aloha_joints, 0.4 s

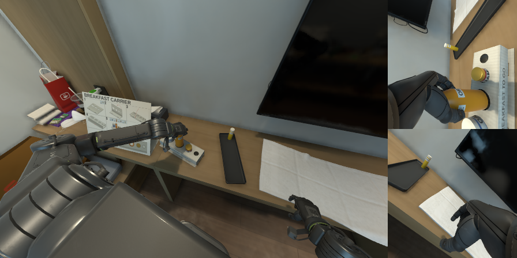R joints 27 74 -73 131 -5 -50 83, 401 -238 79, 20 3 -98, 97 14 20, 27, tips 12 12 105, 12 67 106, 5 37 62, -8 34 55, -18 33 50. L joints 6 68 -27 124 28 -53 8, 464 317 127, 27 37 -89, -81 59 0, 41, tips 13 -12 105, 18 -65 105, 3 -65 105, -10 -60 102, -23 -60 91. Torso joints 738. Base. Camera 122 38 656, 59 32 -74, 48 -88 0
[0.106, 1.188, -0.476, 2.163, 0.495, -0.916, 0.140, 0.50, 0.013, -0.012, 0.105, 0.018, -0.065, 0.105, 0.003, -0.065, 0.105, -0.010, -0.060, 0.102, -0.023, -0.060, 0.091, 0.478, 1.284, -1.269, 2.288, -0.091, -0.881, 1.446, 0.34, 0.012, 0.012, 0.105, 0.012, 0.067, 0.106, 0.005, 0.037, 0.062, -0.008, 0.034, 0.055, -0.018, 0.033, 0.050, 0.738, 0.000, 0.000, 0.000]

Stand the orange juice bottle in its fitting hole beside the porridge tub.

[0.099, 1.169, -0.488, 2.141, 0.478, -0.903, 0.135, 0.32, 0.013, -0.033, 0.101, 0.017, -0.054, 0.104, 0.003, -0.058, 0.104, -0.010, -0.059, 0.102, -0.023, -0.060, 0.091, 0.478, 1.284, -1.269, 2.288, -0.092, -0.880, 1.446, 0.34, 0.012, 0.012, 0.104, 0.012, 0.067, 0.106, 0.005, 0.037, 0.062, -0.009, 0.034, 0.055, -0.018, 0.033, 0.050, 0.738, 0.000, 0.000, 0.000]
